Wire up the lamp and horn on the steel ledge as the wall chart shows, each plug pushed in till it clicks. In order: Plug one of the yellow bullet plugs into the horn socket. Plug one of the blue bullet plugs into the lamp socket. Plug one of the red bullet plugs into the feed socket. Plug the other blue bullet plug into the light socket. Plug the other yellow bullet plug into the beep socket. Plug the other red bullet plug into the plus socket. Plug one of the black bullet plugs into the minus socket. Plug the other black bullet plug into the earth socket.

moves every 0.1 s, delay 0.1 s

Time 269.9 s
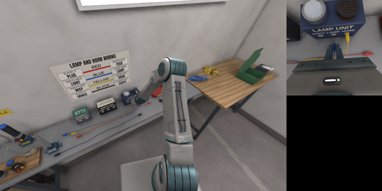C545 R478682412471580552588500548011e529560347

R498500504
R497499505
R498499505499499500500
R499500505
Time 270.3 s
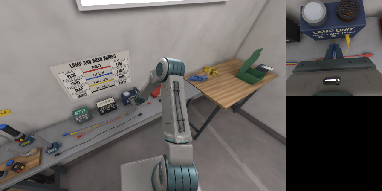C545 R477682413472581552588500548011e526560347

R498500505
R497499505500500499500
R497499504
R497499504
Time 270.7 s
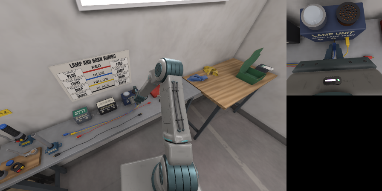C545 R476682415472581551587499549011e524561347

R499500505
R498500505
R497500506
R497500507
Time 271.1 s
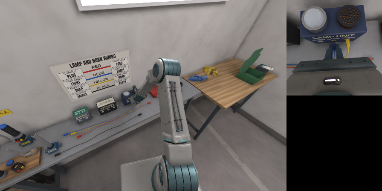C545 R476682417472582550587500549011e522561348

R496500508
R496500510
R495500511
R493500513
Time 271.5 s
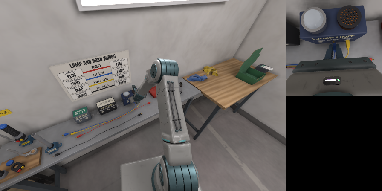C545 R475682418472583549587500549011e520561348

R493500513
R493500513
R494500513
R494500513
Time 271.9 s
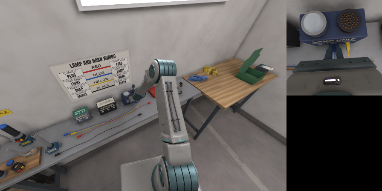C545 R474682420472583549587500549011e519562349

R500501501500500500500
R500501501501500500500
hold
hold
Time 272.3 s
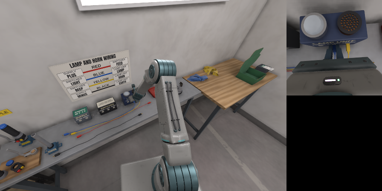C545 R474682420472582550587500549011e519562348

hold
hold
R500500501501500501500
R501500500
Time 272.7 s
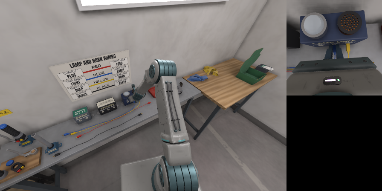C545 R474682420472582550587500549011e520562348

R501500500501500500500
hold
hold
hold
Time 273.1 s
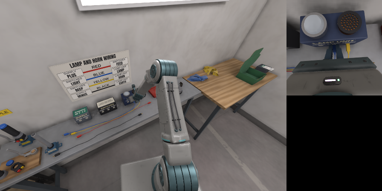C545 R474682420472581551587500549011e521562348

hold
R501500500500500500514
hold
hold
R499500499
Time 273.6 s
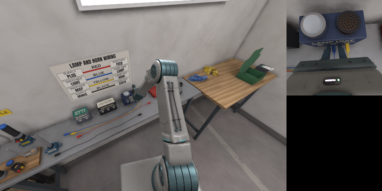C545 R474682420472581551587500549025e521562348

R500497498
R503492495
R507486492500503500500
R511483491500508500500
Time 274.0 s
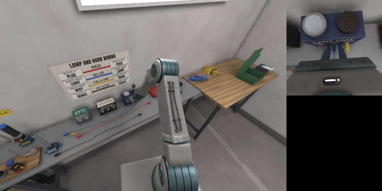C545 R476679418473581551588500548025e521559346

R512485493501514500500
R513491497501518500500
R513496500501520500500
R514498502501520500500
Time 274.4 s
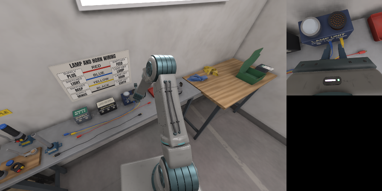C545 R481674416485581557596500526025e513554340

R514499501502520500500
R514499501502520500500e472500491
R513499500501520500500e469502490
R513499500501520500500e466504489
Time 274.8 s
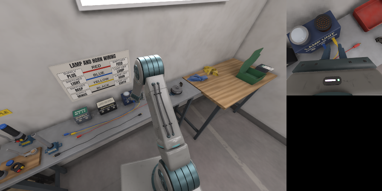C545 R487674417503580560600500495025e502553336

R513499500502520500500e464506488
R514500500502520499500e467508489
R514500501502520499500e476509493
R513500500501521499500e488507499
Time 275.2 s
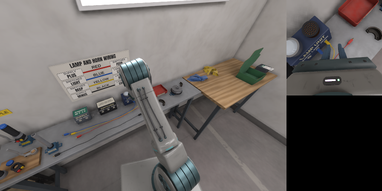C545 R492674417518578559596500470025e489556332

R514502499501521499500e498506505
R514503498501521500500
R514505499501520500500
R513506499501520499500
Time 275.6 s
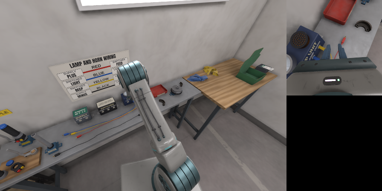C545 R499676416537578551581500441025e490559335

R513508499501520499500
R513509498502520499500
R514511498501519499500
R512513498501518499500
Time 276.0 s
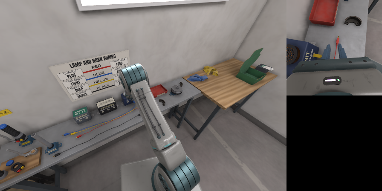C545 R503679415550576541564500423025e490565340

R509513498501515499500
R506510498501510499500
R503505499500505500500
R502501500500502500500
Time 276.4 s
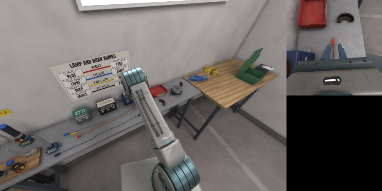C545 R506683415556576533551500414025e490570343

R501500500
hold
hold
hold
R502505503500501500500
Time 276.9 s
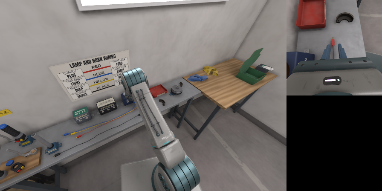C545 R506683415557576533550500414025e489570343

R504511506
R508517509500502500500
R511518510e500517509
R511516507
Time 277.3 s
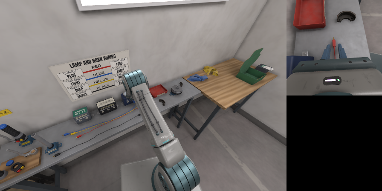C545 R509689418558576531548500412025e490576347

R508511505
hold
R502501501
R500500500
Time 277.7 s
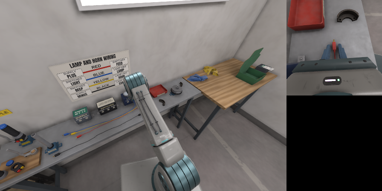C545 R511692419557576532548500412025e490578348

R500500500500500500475
hold
R500500500
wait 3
R498494499
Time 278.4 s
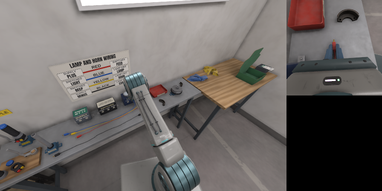C545 R511692419557576532548500412011e490579348

R496487498500499500500
R490477496500496500500
R485470493500491500500
R478466490500487500500
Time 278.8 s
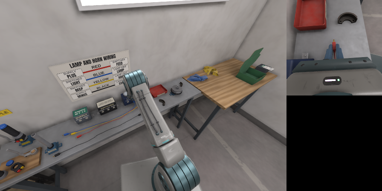C545 R507684417555576535554500416011e490571344

R475466489500483500500
R472470488499481500500e494469473
R471473487499481500500
R469478486500482500500
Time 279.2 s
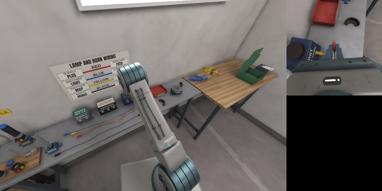C545 R496671413545576548573500432011e488558333

R467483485500481500500
R466488484500481500500
R465490484500481500500
R465493483500481500500
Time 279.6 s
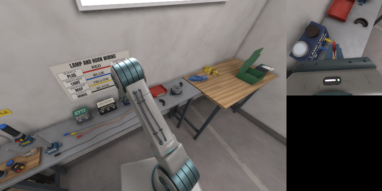C545 R483665406530575558589500454011e486550324

R464495482500481500500
R463497482500481500500
R462498481499481500500
R462500481499481500500e492495485
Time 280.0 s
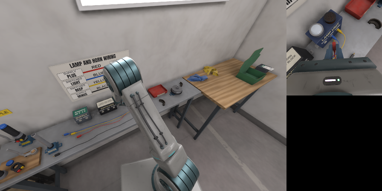C545 R467664399513575564598500480011e483547317

R462501480500481500500
R462502480500481500500
R461502479500481501500
R460503479500481501500
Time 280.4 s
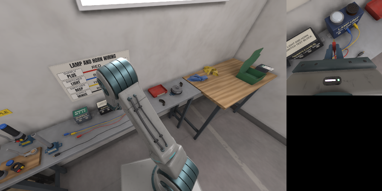C545 R452664390495575566600500507011e481546313

R458505478500481500500
R456509478500481500500
R455513478500481500500
R456520479500483500500
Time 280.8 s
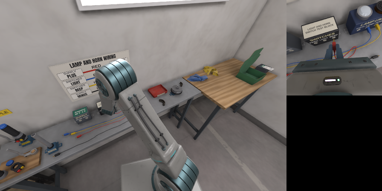C545 R434668381478575562594500534011e479548314

R458527482500486500500
R464531492500490501500
R473529502500494501500
R484522508
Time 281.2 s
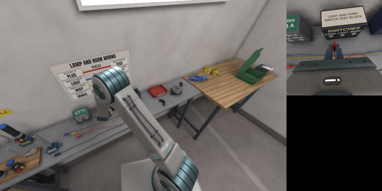C545 R419679377469575558588500547011e472558320

R492514508500499500500
R497506506
R500502503
hold
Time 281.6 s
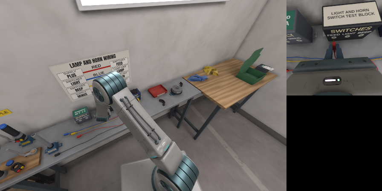C545 R417683379468575558588500548011e470562322

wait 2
R500500502
R499500503500499500500
R499500505
R498500505
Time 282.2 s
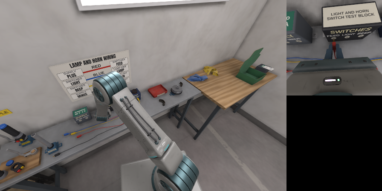C545 R416683380468575558587500549011e471562323

R498500505
R498500506
R497500506501500501500
R497500507
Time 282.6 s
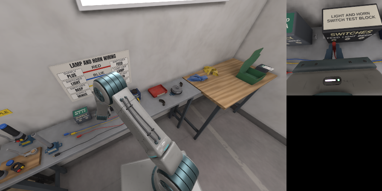C545 R415683382468575557587500549011e470563323

R496500508
R495500509
R495500511
R495500511
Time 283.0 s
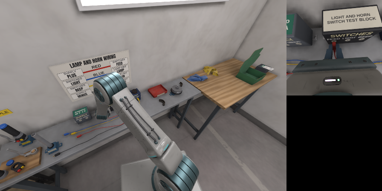C545 R414683384468575557587500549011e470564324

R495500511
R493500513
R499501501500500500500
R500501502501500501500
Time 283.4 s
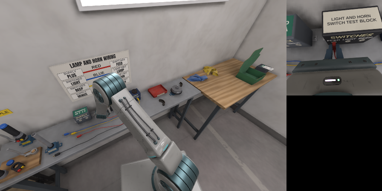C545 R414683384468576556587500549011e469563323

hold
hold
hold
hold
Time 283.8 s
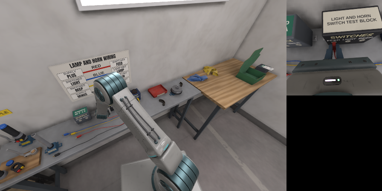C545 R415683383467575557587501549011e470563324

R501500502502500500500
R501500501
R501500500501501500500
hold
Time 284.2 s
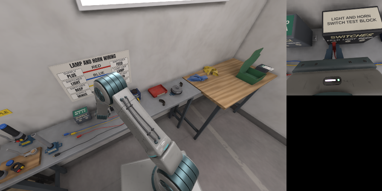C545 R415683383467575558587500550011e470563324

hold
R501500500500500500514
hold
hold
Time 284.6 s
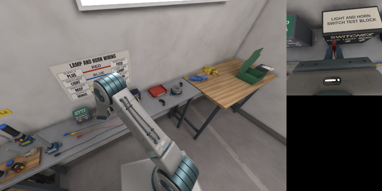C545 R415683383467575558587500549025e470564324

hold
R501499499
R502494496
R503489491500499500500
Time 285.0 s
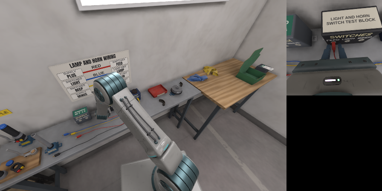C545 R415683383467575558587500549025e471563323

R498482485500495500500
R492479482500491500500
R483484482500486499500
R475492483501482499500
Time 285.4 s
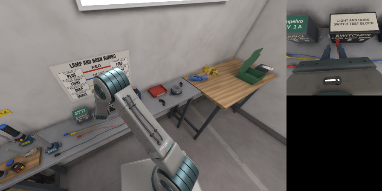C545 R411675375459575553579499562025e474556320

R471497484501480499500
R471498484501480500500
R471498483501479500500
R471499483501479500500
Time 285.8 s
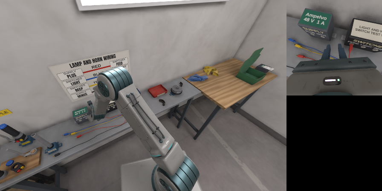C545 R399674368446574540558497582025e476558324

R471500482500479500500
R471500482500479500500
R472500483501480500500
R472501483501480500500
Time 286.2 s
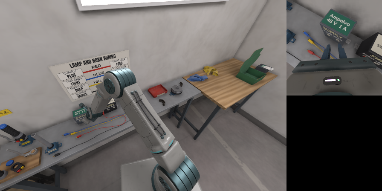C545 R388674362438574526535496594025e478563330

R472501482501479501500
R473502482501479501500
R473503482500479500500
R472504481500480500500
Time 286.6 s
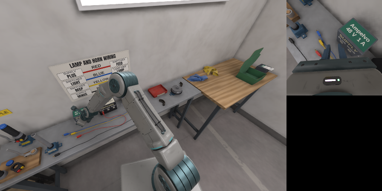C545 R377675354433574508506495600025e479571337

R472506482501480501500
R473508482501480501500
R475511483500481501500
R478514485500483501500
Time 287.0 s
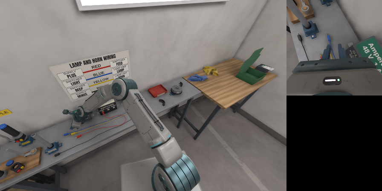C545 R366678347433573490478494597025e477585343

R485515489500487501500
R491512493500492500500
R496507496500496500500
R498503498
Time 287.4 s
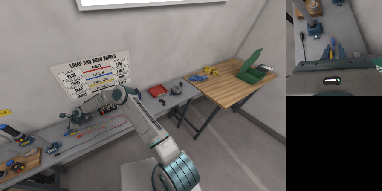C545 R361683343435573481465494594025e475595345

hold
hold
hold
R497503498500499500500
R493508495500498500500
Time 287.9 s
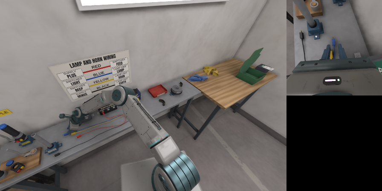C545 R360684343435573480465493593025e474596345

R489513493500498500500
R487516493500498500500
R488513495
R491510497
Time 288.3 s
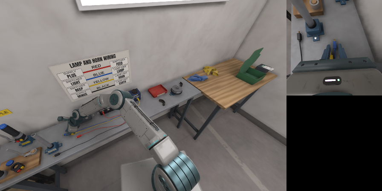C545 R355690340435573479462494592025e470602343

hold
R499502499
hold
R500500500500500500475
hold
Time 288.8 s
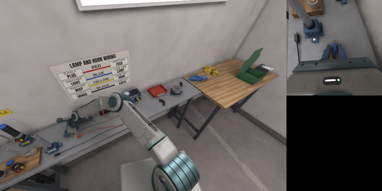C545 R354691340435573479462493592025e469604342

hold
hold
hold
hold
